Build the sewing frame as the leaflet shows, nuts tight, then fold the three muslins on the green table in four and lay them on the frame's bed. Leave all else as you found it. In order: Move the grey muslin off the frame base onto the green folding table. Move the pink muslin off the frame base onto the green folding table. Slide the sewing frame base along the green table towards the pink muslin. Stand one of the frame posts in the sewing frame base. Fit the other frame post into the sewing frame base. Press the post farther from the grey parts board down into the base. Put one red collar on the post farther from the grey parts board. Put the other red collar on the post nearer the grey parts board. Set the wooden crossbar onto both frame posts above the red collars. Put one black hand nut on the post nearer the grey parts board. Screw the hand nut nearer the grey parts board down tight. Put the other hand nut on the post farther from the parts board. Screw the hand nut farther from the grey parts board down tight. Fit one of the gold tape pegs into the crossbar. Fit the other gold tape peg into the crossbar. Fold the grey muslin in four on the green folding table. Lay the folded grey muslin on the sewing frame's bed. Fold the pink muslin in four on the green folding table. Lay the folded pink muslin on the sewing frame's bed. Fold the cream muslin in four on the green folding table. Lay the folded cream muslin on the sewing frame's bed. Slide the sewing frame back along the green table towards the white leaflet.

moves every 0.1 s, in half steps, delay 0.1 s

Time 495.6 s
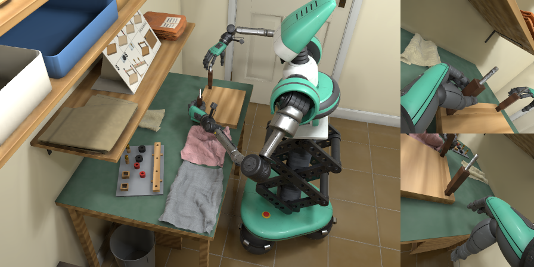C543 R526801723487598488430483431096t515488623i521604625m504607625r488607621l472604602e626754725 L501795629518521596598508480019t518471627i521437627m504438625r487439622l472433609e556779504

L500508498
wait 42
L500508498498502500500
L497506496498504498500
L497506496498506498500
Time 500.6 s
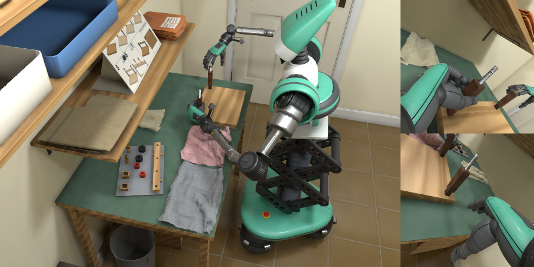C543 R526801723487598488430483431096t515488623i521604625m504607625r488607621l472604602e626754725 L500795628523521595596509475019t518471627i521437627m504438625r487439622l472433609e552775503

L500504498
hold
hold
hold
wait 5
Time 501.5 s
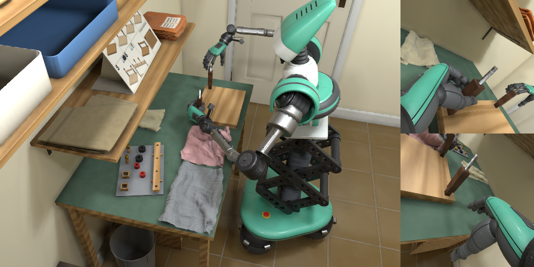C543 R525801723487598488430483431096t515488623i521604625m504607625r488607621l472604602e626753725 L500795628525521595596508473019t518471627i521437627m504438625r487439622l472433609e551773503

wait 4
Rt505503501i500504499
Rt532523502i501514494m500508499r500503500l500501500
Rt556553490i503524487m500521495r498514495l498504498
Rt554580470i504529480m500535486r497524488l494509494
Rt519589454i504526478m500532484r496527483l491514488
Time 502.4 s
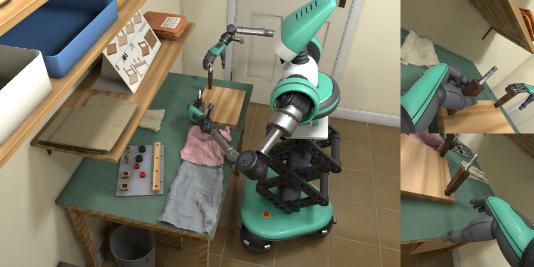C543 R525801723487598488430483431087t560520621i523622616m504621623r487616619l471607601e626754725 L500795628525521595596508473019t518471627i521437627m504438625r487439622l472433609e551773503

Rt485569460m500521487l490515485
Ri502509491m500512489r498510492l494510489
Rt489512492i501505494m500507493r499508492
Rt494505497
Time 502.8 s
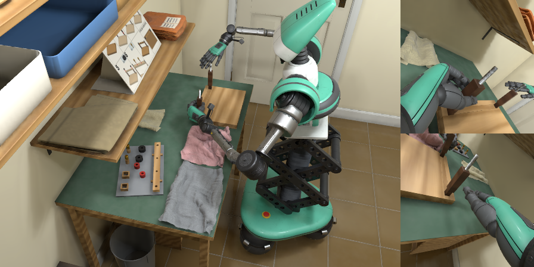C543 R525801723488598488430483431029t559601576i526641600m504650605r483639603l461620588e626753725 L500795628525521595596508473019t518471627i521437627m504438625r487439622l472433609e551773503

R500494502t497502499m500502498
R503486506498502502500i500503496
R507474509497504505500
R512464510495506507500
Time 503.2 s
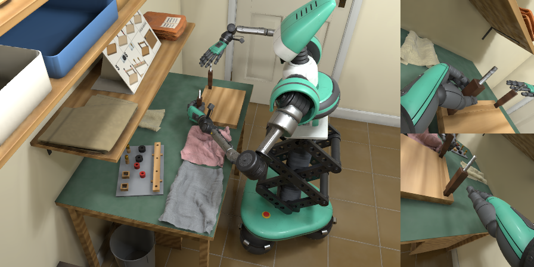C543 R526799724486598487429481432028t556604574i526642600m504653602r483644598l461621588e626753725 L500795628525521595596508473019t518471627i521437627m504438625r487439622l472433609e551773503

R514454512493508507500e528450508
R514448512489510510500
R513448508488512512500
R509452503488514512500
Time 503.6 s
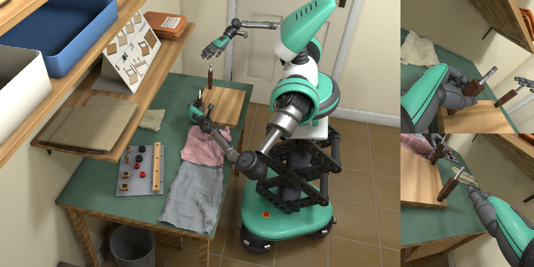C543 R528789726479596483427473438029t556604575i526642599m504653602r483644598l461621588e632743727 L500795628525521595596508473019t518471627i521437627m504438625r487439622l472433609e551773503

R503460495492514511500e517414495 L500504498498502500500e500500502
R498468488493512509500e515446494 Le498496500
R494474475495512507500e517470493
R489482457495510505500e514488496
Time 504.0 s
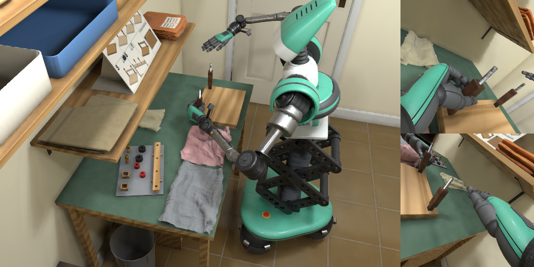C543 R528781724470593480424464446029t556604575i526642599m504653602r483644598l461621588e636726726 L500795628525522594596508472019t518471627i521437627m504438625r487439622l472433609e551773503

R483482442495510505500e515494496
R479482430497510507500e512502498 L498504498
R478484423497510507500e510504498
R475482419497510507500e500504500 L500502498500500500500
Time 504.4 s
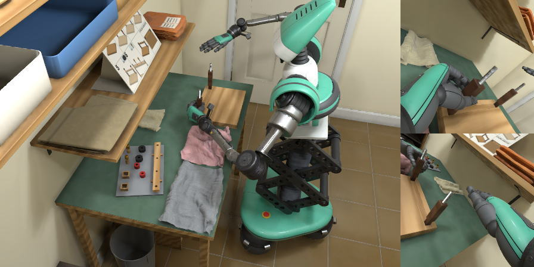C543 R524778712465591480421459453029t556604575i526642599m504653602r483644598l461621588e639725725 L500795628525522594596508472019t518471627i521437627m504438625r487439622l472433609e551773503

R475494419495510505500 L500504500
R473492419495510507500
R474494423497510507500
R477496429497510507500 L500502498498502500500
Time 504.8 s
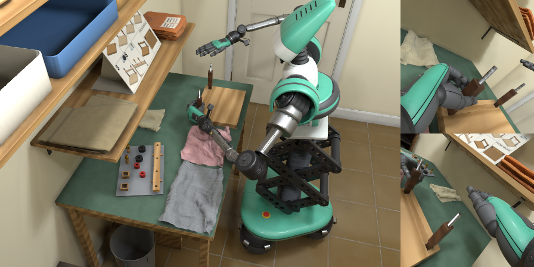C543 R519776695460589480420455460029t556604575i526642599m504653602r483644598l461621588e638726726 L500795628526521594596508472019t518471627i521437627m504438625r487439622l472433609e551773503

R480498438e475516506
R484498452498504502500e483520507
R485498466500506500500e479506505
R487500468500506500500e472470500
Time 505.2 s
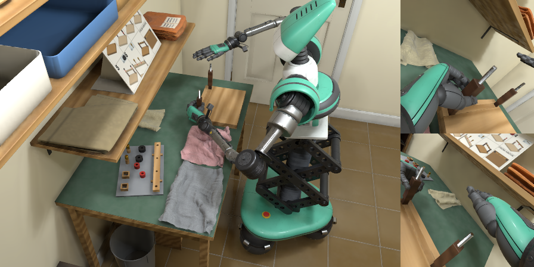C543 R515776684457588481419453465029t556604575i526642599m504653602r483644598l461621588e634728727 L500795628526522594595508471019t518471627i521437627m504438625r487439622l472433609e550772503

R486502460
R484502452498502500500
R482502450498504500500
R479502447500506500500 L500502500
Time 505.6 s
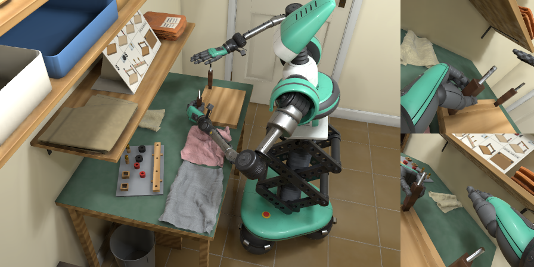C543 R512776675457589482418454467029t556604575i526642599m504653602r483644598l461621588e627724727 L500795628526522594595508471019t518471627i521437627m504438625r487439622l472433609e550772503

R476500439500506500500 L500502500500502500500
R476500435500506500500
R476502435500506500500
R476502435500506502500e429482487
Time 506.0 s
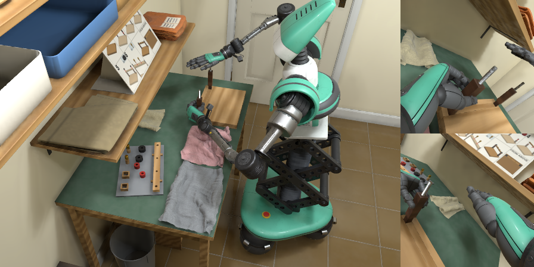C543 R507776663456589485416454470029t556604575i526642599m504653602r483644598l461621588e616724727 L500795628527522594595508470019t518471627i521437627m504438625r487439622l472433609e550772503

R478502435498506502500e424474478
R478504437498506500500e427466475
R480506438500508500500e426466469
R480506438500508500500e428476467
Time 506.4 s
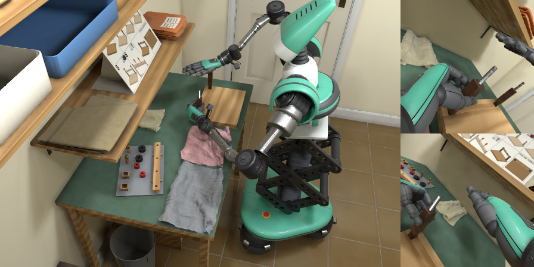C543 R502777649455588486416453474029t556604575i526642599m504653602r483644598l461621588e601719723 L500795628527522594595508470019t518471627i521437627m504438625r487439622l472433609e550772503

R482506438500506500500 L500502498500502500500
R483510442
R483516446500502500500
R486526450
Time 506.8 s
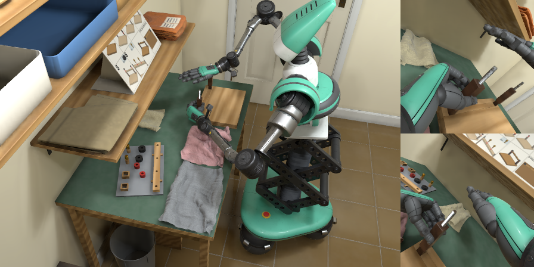C543 R498779637455588488415453477029t556604575i526642599m504653602r483644598l461621588e587716716 L500795628528521594595509470019t518471627i521437627m504438625r487439622l472433609e549771503

R489530453
R490530463
R491524471
R495520479
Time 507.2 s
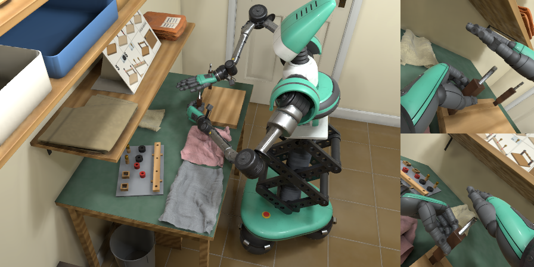C543 R496785628455588488414453478029t556604575i526642599m504653602r483644598l461621588e576718709 L500795628528521594595509470019t518471627i521437627m504438625r487439622l472433609e549771503

R496514485
hold
R500502498
hold
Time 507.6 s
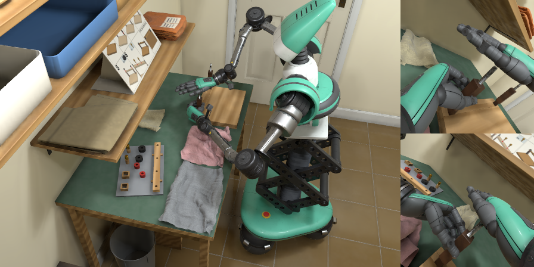C543 R495787625455588488415453478029t556604575i526642599m504653602r483644598l461621588e573721707 L500795628528521594595509470019t518471627i521437627m504438625r487439622l472433609e549771503

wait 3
R500502500
R500504500
R500506500
R500506500
R500508500
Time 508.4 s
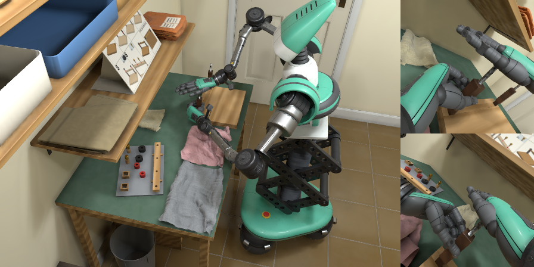C543 R495788625455588488415453478029t556604575i526642599m504653602r483644598l461621588e573721707 L500795628528521594595509470019t518471627i521437627m504438625r487439622l472433609e549771503

R500508500
R500508500
R500508500
R500508500
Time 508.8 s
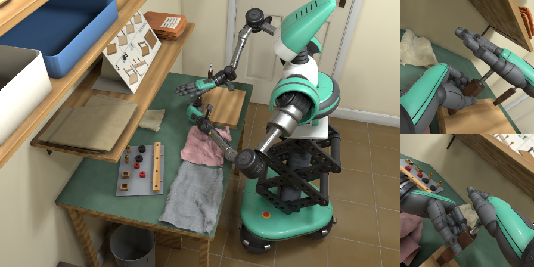C543 R495790625455588488415453478029t556604575i526642599m504653602r483644598l461621588e572722707 L500795628528521594595509470019t518471627i521437627m504438625r487439622l472433609e549771503

hold
R500502500
hold
hold
hold
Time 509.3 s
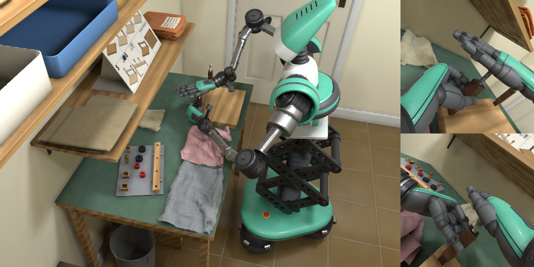C543 R495791625455588488415453478029t556604575i526642599m504653602r483644598l461621588e572723706 L500795628528521594595509470019t518471627i521437627m504438625r487439622l472433609e549771503

R500502500 L500502500
R500504500
R500506500 L500504500
R500506500
R500506500
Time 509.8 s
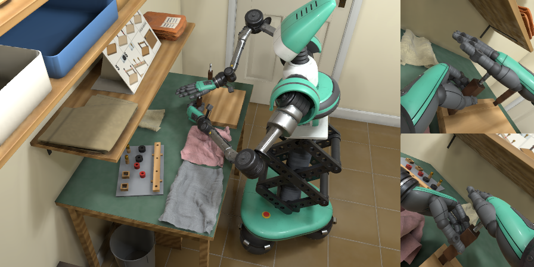C543 R495792625455588488415453478029t556604575i526642599m504653602r483644598l461621588e572724706 L500795628528521594595509470019t518471627i521437627m504438625r487439622l472433609e549771503

R500508500 L500506500
R500510500
R500510500
hold
